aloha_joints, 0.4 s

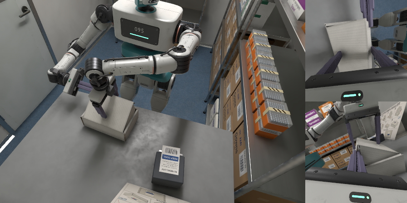R joints 17 38 -18 96 128 -73 -47, 423 -89 127, -1 100 0, 85 1 -53, 2. L joints 101 5 -98 65 113 -94 -30, 474 1 124, -20 -1 -98, -98 -2 20, 111. Torso joints 337. Base. Camera 906 330 786, -62 -18 -77, -36 93 7
[1.771, 0.091, -1.711, 1.138, 1.980, -1.645, -0.520, 0.86, 0.294, 0.671, -0.317, 1.684, 2.243, -1.266, -0.827, 0.02, 0.337, 0.000, 0.000, 0.000]

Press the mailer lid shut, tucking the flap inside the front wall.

[1.764, 0.088, -1.713, 1.127, 1.984, -1.650, -0.527, 0.87, 0.294, 0.670, -0.315, 1.686, 2.243, -1.265, -0.830, 0.08, 0.336, 0.000, 0.000, 0.000]
